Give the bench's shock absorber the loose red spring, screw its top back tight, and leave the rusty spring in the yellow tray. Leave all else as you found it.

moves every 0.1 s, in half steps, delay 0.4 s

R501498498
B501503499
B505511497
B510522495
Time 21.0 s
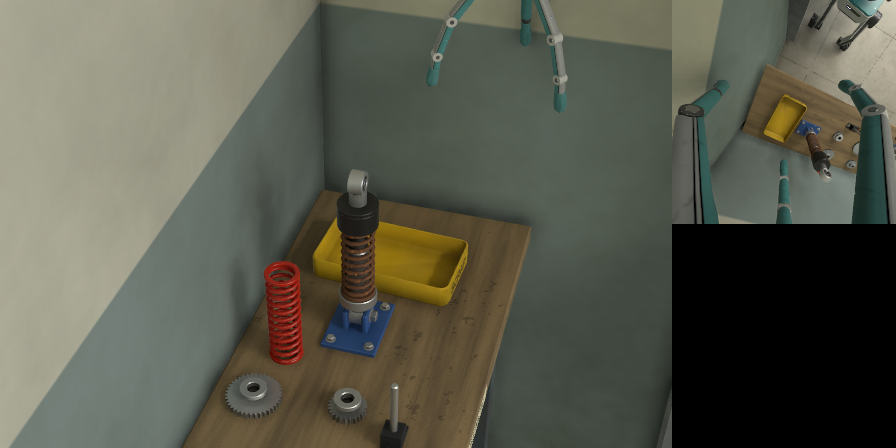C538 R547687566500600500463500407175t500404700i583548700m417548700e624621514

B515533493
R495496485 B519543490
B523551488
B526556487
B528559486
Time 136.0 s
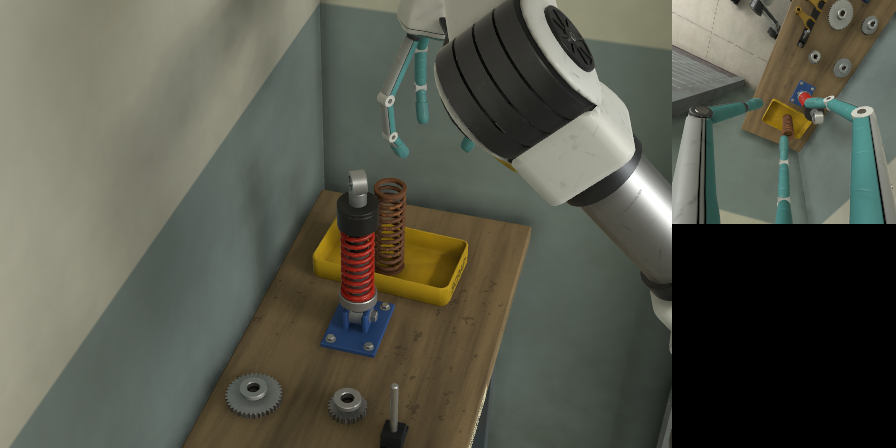C538 R521683522500600500406500535072t500457699i537521699m463521699e530608430

done
